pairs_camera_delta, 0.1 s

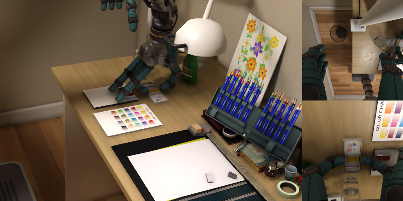R 11 -38 1987, -10 84 53, -90 15 -41, 48, tips 0 -40 208, 37 163 207, 0 37 211, -37 163 208. L -124 -365 2128, -8 85 53, 43 51 -75, 202, tips 0 120 232, 37 -117 234, 0 -117 234, -37 -117 234. Camera 1030, 7 -85 -53

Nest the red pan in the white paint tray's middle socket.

R: position x=+0 y=-2 z=-1 grip=+1 thumb thumb_x=+0 thumb_y=+0 thumb_z=+0 index index_x=+0 index_y=+1 index_z=-1 middle middle_x=+0 middle_y=-1 middle_z=+0 ring ring_x=+0 ring_y=+2 ring_z=-2 | L: rotation rx=+0.0 ry=+0.0 rz=-0.1
